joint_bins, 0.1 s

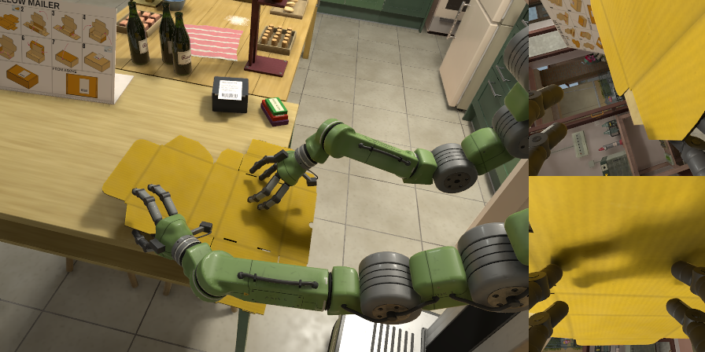R joints -16 -17 43 82 23 -76 -71, 586 -45 814, 64 21 -74, -31 95 0, 90, tips 18 -53 146, 18 54 147, -18 53 147, -18 -53 147. L joints 12 16 24 47 91 -44 -88, 776 185 874, 88 -44 -16, -2 31 -95, 91, tips 18 54 146, 18 -53 147, -18 -53 147, -18 53 146. Torso joints 654. Base. Camera 401 626 1538, 18 -69 -70, -94 -33 9

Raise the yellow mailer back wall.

128 129 123 126 125 138 123 183 128 128 128 128 127 128 128 128 128 128 128 128 128 129 127 127 129 128 127 182 128 128 129 128 128 128 128 128 128 128 128 128 128 128 128 128
